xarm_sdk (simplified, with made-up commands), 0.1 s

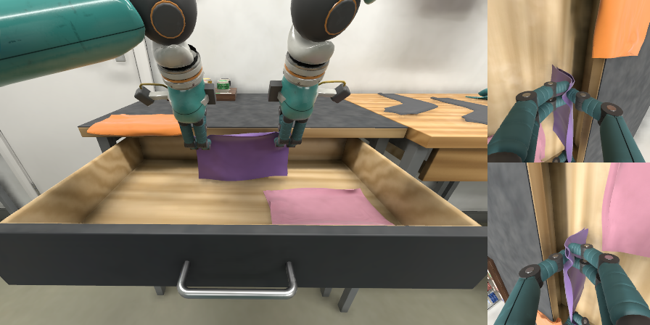R 579 -85 797, 51 2 -86, -86 -2 -51, 0, tips 0 -6 146, 12 7 146, -12 6 147. L 575 89 794, 52 0 -86, 86 0 52, 0, tips 0 5 142, 12 -6 144, -12 -7 144. Base. Head 0 29. Camera 188 0 947, 88 0 -48, 0 -100 0
right.set_servo_cartesian([579.4, -84.6, 797.1, -149.5, 0.3, -88.3])
right.set_gripper_position(0)
right.move_thumb(0.0, -5.9, 145.8)
right.move_index(11.5, 7.2, 146.4)
right.move_middle(-11.5, 5.9, 146.6)
left.set_servo_cartesian([575.1, 88.6, 794.2, 149.0, -0.1, 90.1])
left.set_gripper_position(0)
left.move_thumb(0.0, 5.2, 141.7)
left.move_index(11.5, -6.4, 144.0)
left.move_middle(-11.5, -6.8, 144.2)
base.move(0.0, 0.0, 0.0)
head.move(0.0, 28.6)

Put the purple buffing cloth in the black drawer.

right.set_servo_cartesian([571.2, -84.6, 785.4, -149.9, 0.2, -88.3])
right.set_gripper_position(3)
right.move_thumb(0.0, 22.5, 127.4)
right.move_index(11.5, -14.3, 134.9)
right.move_middle(-11.5, -16.1, 134.7)
left.set_servo_cartesian([566.6, 88.5, 782.1, 149.6, -0.1, 90.1])
left.move_thumb(0.0, -14.0, 130.2)
left.move_index(11.5, 9.1, 136.2)
left.move_middle(-11.5, 10.1, 136.0)
base.move(0.0, -0.2, 0.0)
head.move(-0.1, 28.6)
